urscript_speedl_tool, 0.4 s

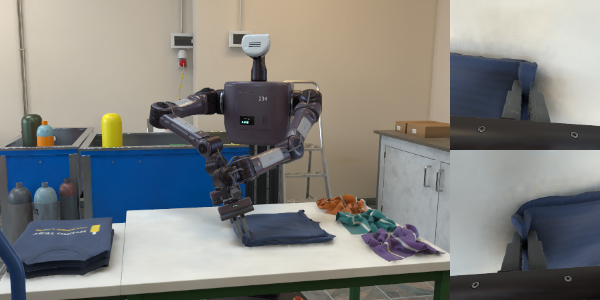R 35 528 1690, 31 95 -9, 94 -30 17, 7. L 68 527 1492, 33 91 -26, -94 29 -17, 8. Base. Camera 1349, 0 16 99, 100 0 0

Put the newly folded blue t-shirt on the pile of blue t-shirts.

speedl(in_tool([-0.003, 0.026, -0.027, 0.11, -0.02, -0.02]), a=5) # right
rq_move(255) # right
speedl(in_tool([0.009, -0.024, -0.026, -0.11, -0.03, -0.03]), a=5) # left
rq_move(245) # left
set_base([0.000, 0.000, 0.000])
